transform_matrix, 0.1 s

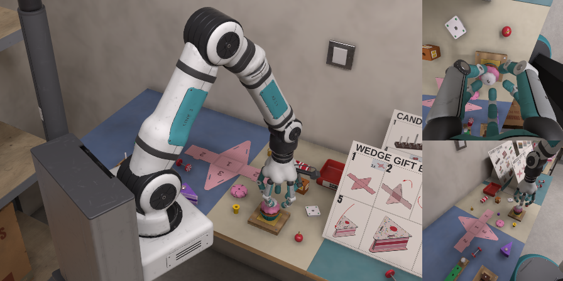R 477 -14 112, 0 0 -100, -90 44 0, 44, tips 0 -30 146, 29 -9 147, 17 24 147, -18 24 147, -28 -9 147. Base. Camera -401 -798 1190, 50 62 -60, 78 -62 1
matrix: -0.437 -0.900 0.005 0.477 -0.900 0.437 0.001 -0.014 -0.003 -0.004 -1.000 0.112; gripper: 0.044; thumb: 0.000 -0.030 0.146; index: 0.029 -0.009 0.147; middle: 0.017 0.024 0.147; ring: -0.018 0.024 0.147; little: -0.028 -0.009 0.147
base: 0.000 0.000 0.000

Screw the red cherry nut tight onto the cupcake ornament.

matrix: -0.438 -0.899 0.002 0.483 -0.899 0.438 -0.001 -0.066 0.000 -0.002 -1.000 0.108; thumb: 0.000 -0.030 0.147; little: -0.028 -0.009 0.146
